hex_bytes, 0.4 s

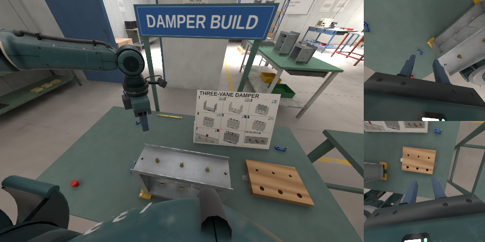R 470 253 137, -5 96 29, 99 0 16, 35. L -137 297 320, -5 100 -3, 41 0 -91, 45. Base. Head 11 42. Camera 574, 0 67 74, 100 0 0

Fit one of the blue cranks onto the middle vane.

800800800800800800AE05FB53FA677DA83846DADE800800800800800
